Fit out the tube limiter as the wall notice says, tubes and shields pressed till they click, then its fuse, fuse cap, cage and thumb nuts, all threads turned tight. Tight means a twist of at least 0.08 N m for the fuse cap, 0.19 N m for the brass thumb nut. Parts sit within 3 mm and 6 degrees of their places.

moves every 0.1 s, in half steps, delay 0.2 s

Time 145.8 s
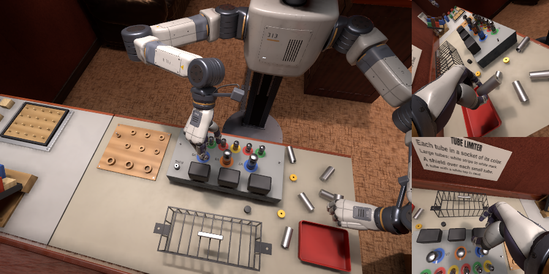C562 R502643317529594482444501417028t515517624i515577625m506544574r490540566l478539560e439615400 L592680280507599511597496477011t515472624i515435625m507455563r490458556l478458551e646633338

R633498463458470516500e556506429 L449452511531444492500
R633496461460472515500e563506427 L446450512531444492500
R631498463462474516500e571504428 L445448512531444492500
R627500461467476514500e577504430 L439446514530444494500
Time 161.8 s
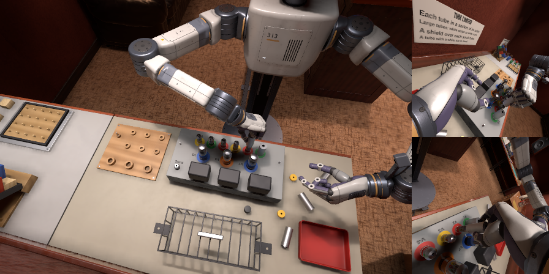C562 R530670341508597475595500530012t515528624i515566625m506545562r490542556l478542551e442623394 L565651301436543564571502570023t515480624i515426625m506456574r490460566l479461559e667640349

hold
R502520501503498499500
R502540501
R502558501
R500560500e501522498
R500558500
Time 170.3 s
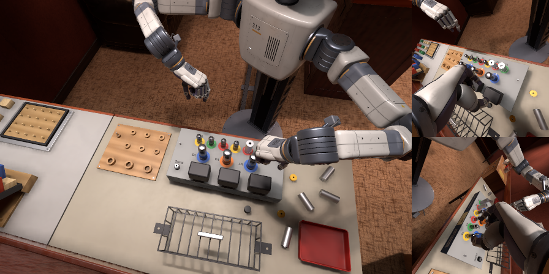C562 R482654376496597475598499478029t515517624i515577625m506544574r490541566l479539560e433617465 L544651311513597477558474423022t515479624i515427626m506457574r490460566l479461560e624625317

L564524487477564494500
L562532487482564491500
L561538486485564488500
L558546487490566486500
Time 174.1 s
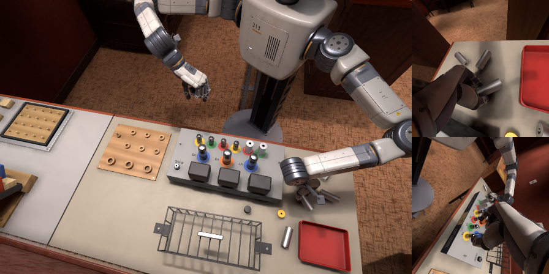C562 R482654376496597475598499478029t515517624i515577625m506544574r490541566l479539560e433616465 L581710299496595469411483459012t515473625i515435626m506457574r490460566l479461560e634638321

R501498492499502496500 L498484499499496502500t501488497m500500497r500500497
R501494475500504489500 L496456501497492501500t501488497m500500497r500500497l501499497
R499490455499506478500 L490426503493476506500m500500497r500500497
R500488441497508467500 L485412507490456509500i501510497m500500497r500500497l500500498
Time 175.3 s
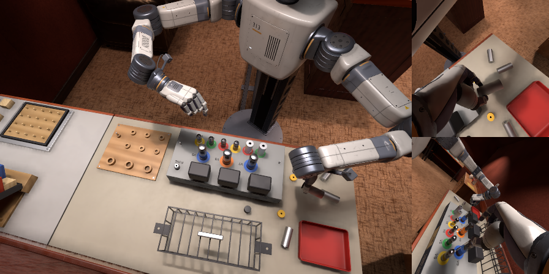C562 R484649353543585470578448465029t515517624i515577625m506544574r490541566l479539560e435635451 L574679301513589456466462414011t515473624i516436625m507456564r490459557l478459552e633631320

R502494443496514454500e536596460 L472446507493430508500t502488497m500499499r500499499l500499499
R504494442498514454500e544592456 L472450507495430507500
R506494438497514456500e549584452 L468452505495428507500
R506494436497512461500e552568451 L466456507497428508500
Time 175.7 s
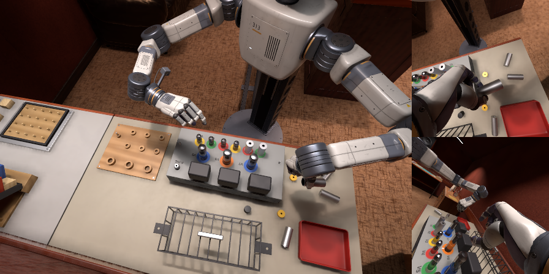C562 R485646342564568463555427460029t515517624i515577625m506544574r490541566l479539560e441653444 L570668302528588461509457410012t516473624i516436625m507455563r490458556l478458551e631628319

R509496446498508471500e546550455 L463460508498428506500
R514500461498506482500e536534464 L461462507500430506500
R515502478499504491500 L459464508502428505500
R510500491 L456468509504430506500
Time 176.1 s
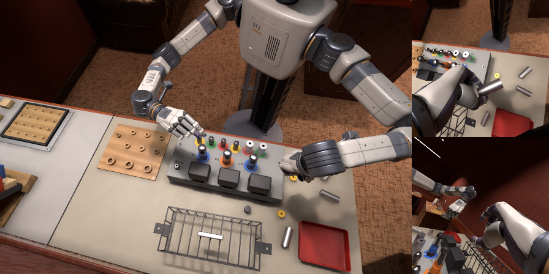C562 R486645331575551458534416458029t515517624i515577625m506544574r490541566l479539560e450663435 L564660304539589476551457426012t516473624i516436625m507454563r490458556l478458551e628626318

R503500497 L454474511504428506500
L452478510506428507500
L452484510508428507500
L452488510510430508500
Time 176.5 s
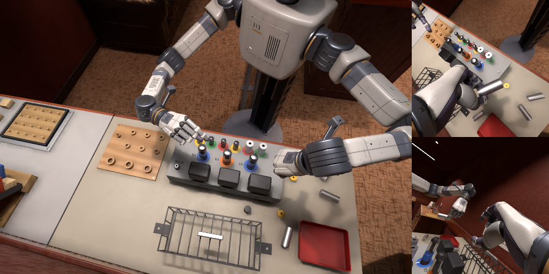C562 R488645328576549457531415458029t515517624i515577625m506544574r490541566l479539560e451664434 L555654307543590497581461456012t516473624i516436625m507454563r490458556l478458551e626625317

L451492512512430509500
L451496512512432507500
L451498512514430507500
L450500514516432510500e511498504
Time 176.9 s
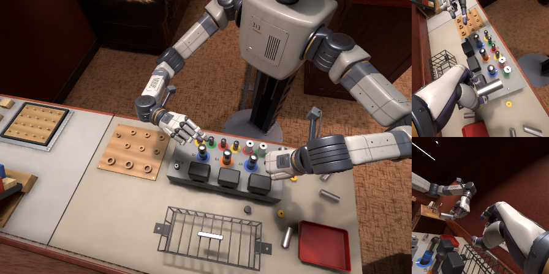C562 R488645328576549457531415458029t515517624i515577625m506544574r490541566l479539560e451664434 L545652310533592522594467495012t516473624i516436625m507454563r490458556l478458551e626625317

L450502514517430511500e513500505
L450502516519432511500e513500505
L447502517519432511500e508502503
L444500518520432514500
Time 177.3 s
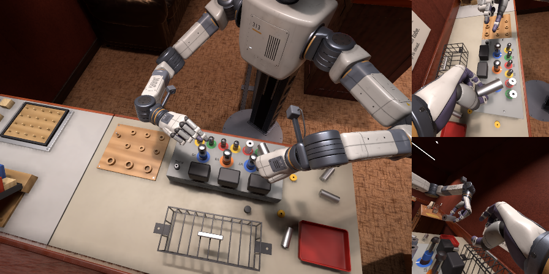C562 R488645328576549457531415458029t515517624i515577625m506544574r490541566l479539560e451665434 L535652313513590542589471534012t516473624i516436625m507454563r490458556l478458551e628625318

L442502519520432514500
L441504521522432515500
L436502523524434515500
L431502526524438517500
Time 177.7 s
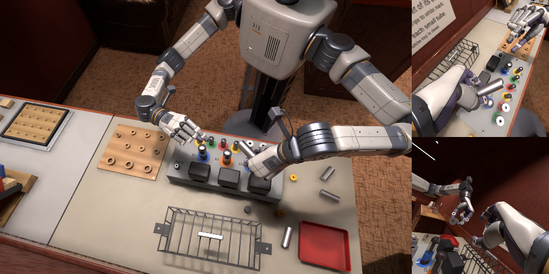C562 R488645328576549457531415458029t515517624i515577625m506544574r490541566l479539560e451664434 L523652317485583553570471566012t516473624i516436625m507454563r490458556l478458551e628626318

L433502525520446516500
L443502522517458513500
L460502515512472509500
hold
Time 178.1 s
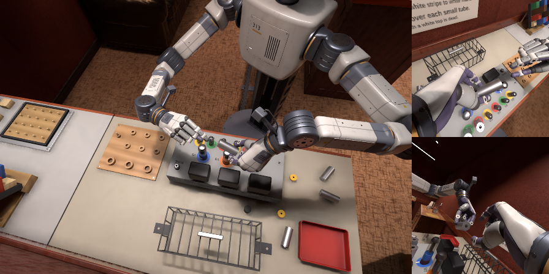C562 R488645328576549457531415458029t515517624i515577625m506544574r490541566l479539560e451664434 L510652321456572553544466583012t516473624i516436625m507454563r490458556l478458551e623627316

L495500502
hold
hold
hold
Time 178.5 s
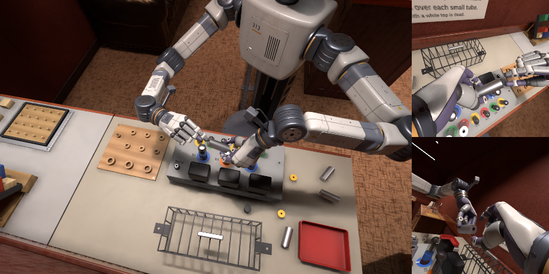C562 R488645328576549457531415458029t515517624i515577625m506544574r490541566l479539560e451664434 L506652323449569552537464585012t516473624i516436625m507454563r490458556l478458551e622627316

R524514494499500496500t500505500i500496500
R546526489497500490500
R558530487i500496500
R545520489t500504500i500496500 L501500498
R526510493i500496500
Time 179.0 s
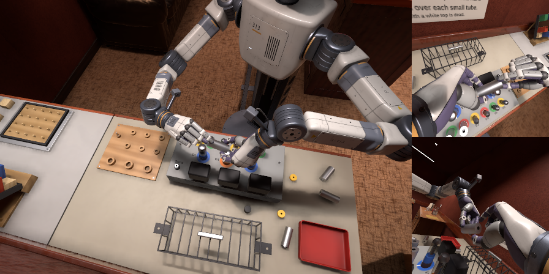C562 R495648327578545456527413459022t515521624i515573625m506543574r490541566l479539560e455669433 L506652323449569552537464585012t516473624i516436625m507454563r490458556l478458551e622627316

Rt500503500i500496500
R502500501t500504500i500496500
Ri500496500
Rt500504500i500496500
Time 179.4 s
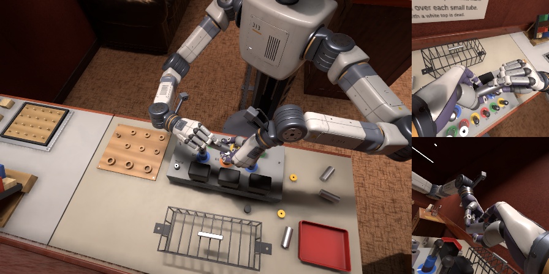C562 R498650326578545456527413459016t515525624i515568625m506543574r490541566l479539560e456671433 L506652323449569552537464585012t516473624i516436625m507454563r490458556l478458551e622627316

Rt500504500i500496500
Rt500501500i500499500
Rt500504499i501495499m500500499l500500499
Rt500509497i501491497m500500497r500500497l500500497
Rt500511497i501489497l501500497
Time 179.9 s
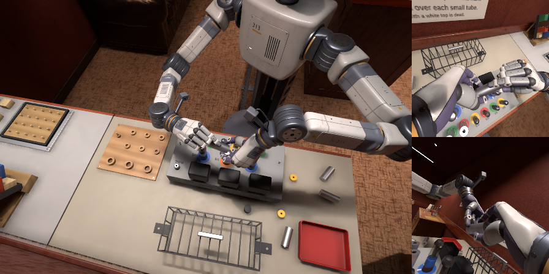C562 R498650326578545456527413459013t515527624i515566626m506543574r490541566l479539559e456671433 L506652323449569552537464585012t516473624i516436625m507454563r490458556l478458551e622627316

Rm500500497r500500497
Rt501511497i502489497m500500497r500500497l501501498 Lt500494499i500505499
Rm500500497l501500498 Lt499500500i500501500
Rm500500497r500500497l500500498 Lt500502500i500498500
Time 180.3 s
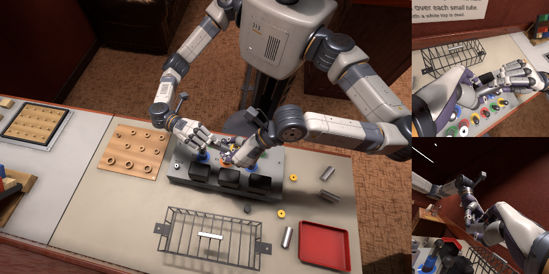C562 R498650326578545456527413459011t515528624i515565625m507544570r490541562l479539556e456671433 L506652323449569552537464585012t516473624i515436625m507454563r490458556l478458551e622627316

Rm500500497l500500498 Lt500504500i500496500
Rt501510498i501489497m500500497r500501497l500500498 Lt500506500i500492500m500501503r500501502l500501501
Lm500502507r500503503l501502505
Rm500500497r500501498l500501498 Lm500502507r500501506l500501504
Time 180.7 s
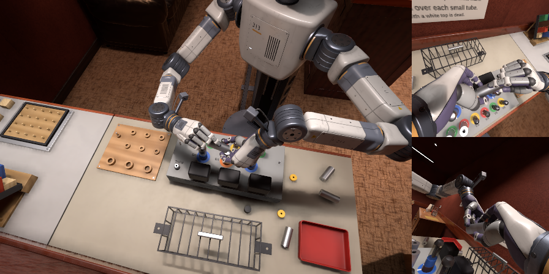C562 R498650326578545456527413459011t515528624i516565625m507544566r490541559l479540553e456671433 L506652323449569552537464585019t516477624i515431625m507455563r490458556l478458551e622627316

Lm500501507r500501504l501502504
L511492493r500500503l501501504
Rt501511497m500501499r500501499l500501499 L530474481498502499500m500500503r500500502l501501504
R505504504502502505500 L563476474491514501500r500500502l500500502
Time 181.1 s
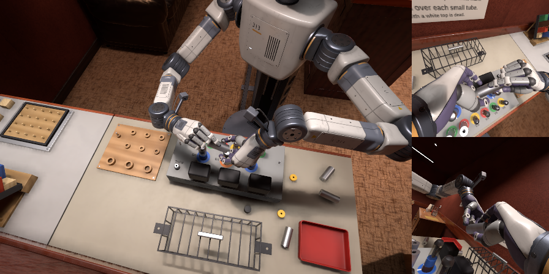C562 R498650326578545456527413459012t515528624i515565625m507544563r490542557l478541551e456671433 L506652323449569552537464585023t516480624i515427625m507457572r490460562l479461557e622627316

R517508513506504513500 L601500481480534501500r500500502l500500502
R527512520513510524500 L622530492470550500500t499500500r500500502l500500501
R535514526519514535500e445448540 L625542501466558500500r500500502
R537516528522518540500e435416538 L615546506464562500500
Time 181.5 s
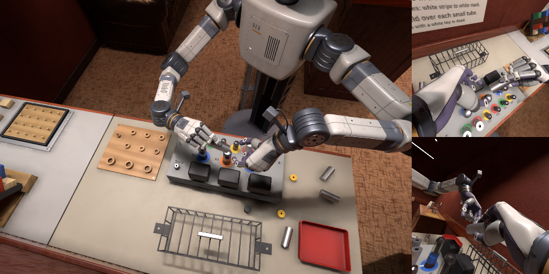C562 R500651328573552456532417455012t515528624i515565625m507545563r490542556l478541551e453669436 L523651319458575552552473581023t515480624i515427625m507457574r490460565l479461559e637628322

R535516528523520542500e436390530 L604548508464562500500
R533516525524520545500 L595546507462564499500
R532514522524520545500 L591544508462564499500
R533514521524520545500 L590542510462564499500
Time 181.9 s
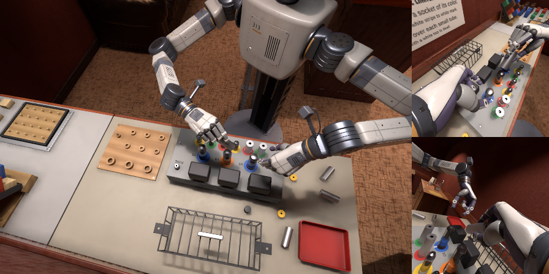C562 R506656333550576458546436439012t515528624i515565625m507545563r490542556l478541551e442650441 L544661320478586545580490558023t515480624i515427625m507457574r490460566l479461560e654627333

R532516522524520545500 L590542510464564500500
R532518522526520546500 L588540509464564500500e544494548
R533518521526520546500 L588542509464564500500e542498547
R534520519525520543500 L586542510461564501500
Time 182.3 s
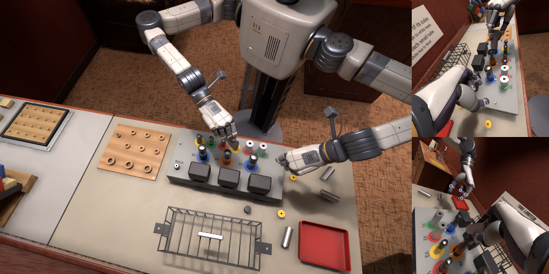C562 R511659338520592467553461425012t515528624i515565625m507545563r490542556l478541551e440621438 L562669321494596529598499522023t515480624i515427625m507457574r490460566l479461560e663626343

R536522519525520543500 L588542509461564501500
R535528521522520540500 L592544510464564500500
R533530521519516537500e557448444 L598546512464562500500
R524532515512512526500e546468457 L602548512464562500500
